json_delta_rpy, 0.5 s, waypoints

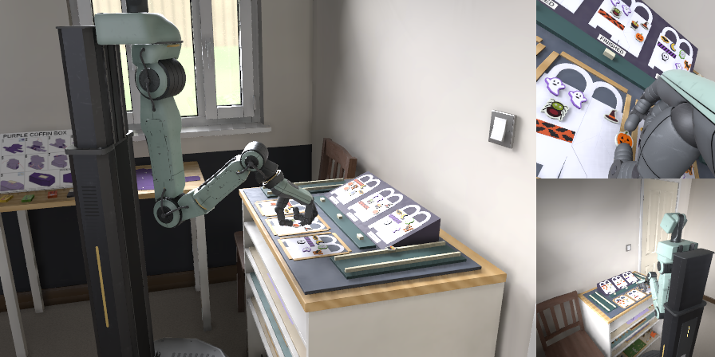R 477 -50 31, 0 -2 -100, 99 13 0, 9, tips 22 35 129, 24 75 131, 8 52 83, -13 50 73. Base. Camera 495 -1429 619, -7 95 -30, 100 7 -2

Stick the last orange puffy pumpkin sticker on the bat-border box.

{"arm": {"position": {"x": -9.0, "y": 15.5, "z": -6.6}, "rotation": {"roll": 0.6, "pitch": 0.1, "yaw": 0.0}, "grip": 0.05, "thumb": {"thumb_x": 0.0, "thumb_y": 1.6, "thumb_z": -1.0}, "index": {"index_x": 0.0, "index_y": -2.6, "index_z": -1.1}, "middle": {"middle_x": 0.0, "middle_y": 0.0, "middle_z": -0.1}, "ring": {"ring_x": 0.0, "ring_y": 0.2, "ring_z": 0.5}}, "base": {"forward": 0.1, "left": 0.0, "turn_left": 0.0}}
